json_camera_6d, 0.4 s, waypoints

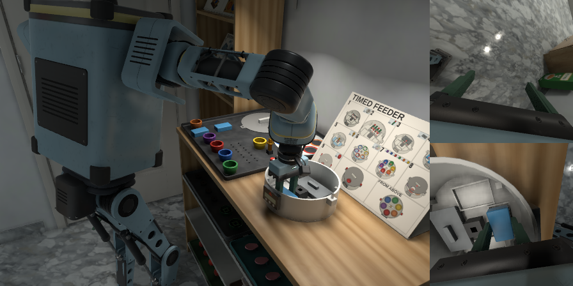R 216 155 998, 2 89 46, -87 24 -44, 41. L -593 350 1471, -49 87 0, -87 -49 7, 110. Base. Camera 1454, -1 -88 -47
{"right": {"position": [0.216, 0.155, 0.998], "rotation": [0.500, 0.391, -0.773, -0.866, 0.243, -0.437], "gripper": 0.041}, "left": {"position": [-0.593, 0.350, 1.471], "rotation": [-0.062, -0.031, -0.998, -0.870, -0.489, 0.069], "gripper": 0.110}, "base": [0.000, 0.000, 0.000]}

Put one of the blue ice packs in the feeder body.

{"right": {"position": [0.215, 0.162, 1.001], "rotation": [0.501, 0.403, -0.766, -0.866, 0.245, -0.437], "gripper": 0.035}, "left": {"position": [-0.593, 0.350, 1.471], "rotation": [-0.062, -0.031, -0.998, -0.870, -0.489, 0.069], "gripper": 0.110}, "base": [0.000, 0.000, 0.000]}
